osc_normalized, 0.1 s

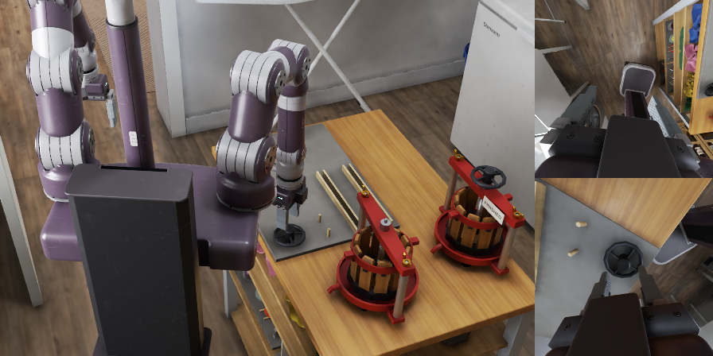R 297 -274 85, 0 0 -100, -90 44 0, 51. L 347 226 340, 0 0 -100, 0 -100 0, 94. Base. Camera -1123 -312 1408, 77 5 -64, 7 -100 1

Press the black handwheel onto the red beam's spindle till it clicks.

[-0.005, -0.006, -0.030, 0.000, 0.000, 0.000, -0.08, 0.000, 0.000, 0.000, 0.000, 0.000, 0.000, -1.00, 0.000, 0.000, 0.000]
